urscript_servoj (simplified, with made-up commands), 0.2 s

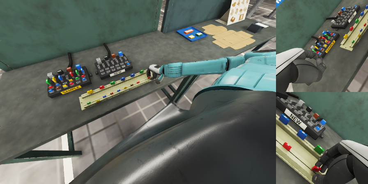R joints -19 78 -9 127 11 -44 77, 408 -379 38, 20 3 -98, 97 -14 19, 14, tips 16 32 124, 24 62 126, 6 61 125. L joints 78 93 -61 139 85 -63 25, 365 302 238, 0 0 -100, -91 42 0, 0, tips 33 -78 95, 29 -110 121, 6 -40 64. Torso joints 345. Base. Camera 111 -42 528, 43 -33 -84, -61 -80 0
right: servoj([-0.3258, 1.3583, -0.1577, 2.2138, 0.1879, -0.7729, 1.3466])
right: rq_move(218)
right: set_thumb([0.016, 0.032, 0.124])
right: set_index([0.024, 0.062, 0.126])
right: set_middle([0.006, 0.061, 0.125])
left: servoj([1.3618, 1.6228, -1.0629, 2.4317, 1.4762, -1.0952, 0.4360])
left: rq_move(255)
left: set_thumb([0.033, -0.078, 0.095])
left: set_index([0.029, -0.110, 0.121])
left: set_middle([0.006, -0.040, 0.064])
set_torso([0.345])
set_base([0.000, 0.000, 0.0000])

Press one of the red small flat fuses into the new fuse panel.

right: servoj([-0.3278, 1.3733, -0.1485, 2.2244, 0.2002, -0.7863, 1.3527])
right: set_thumb([0.015, 0.033, 0.124])
right: set_index([0.024, 0.063, 0.126])
left: set_index([0.029, -0.109, 0.121])
left: set_middle([0.005, -0.040, 0.064])
